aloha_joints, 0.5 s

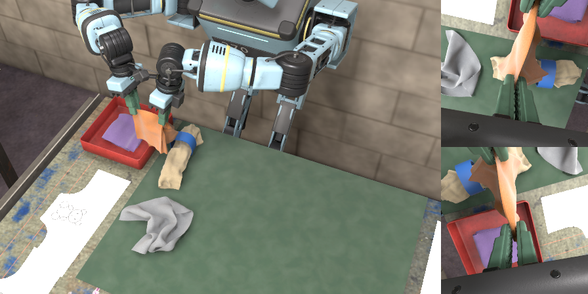R joints 131 41 -84 97 102 -90 -31, 539 -169 1064, 13 19 -97, 99 -2 13, 8. L joints 134 3 -88 73 101 -85 -20, 540 -73 1062, 13 -17 -98, -99 0 -13, 4. Torso joints 393. Base. Camera 1406 569 2158, -58 -31 -75, -44 90 -3
[2.345, 0.052, -1.544, 1.268, 1.767, -1.491, -0.347, 0.03, 2.294, 0.707, -1.469, 1.691, 1.773, -1.571, -0.547, 0.07, 0.393, 0.000, 0.000, 0.000]

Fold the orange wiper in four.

[2.345, 0.057, -1.543, 1.273, 1.767, -1.492, -0.348, 0.00, 2.295, 0.704, -1.470, 1.690, 1.772, -1.573, -0.546, 0.04, 0.393, 0.000, -0.077, 0.000]
